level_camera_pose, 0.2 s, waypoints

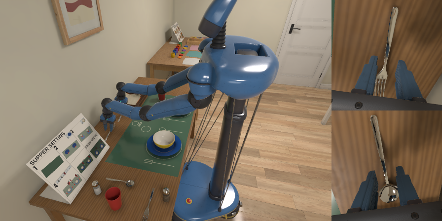R -376 908 1341, -14 99 2, -98 -14 13, 33. L -421 907 1100, -13 99 2, -98 -13 15, 32. Base. Camera 1719, 0 56 83, 100 1 0
R406727585486599502402486513033 L395727525487599502402487515032 B500500500

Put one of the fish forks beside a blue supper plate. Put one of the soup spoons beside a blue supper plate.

L395727525486599502402486515032
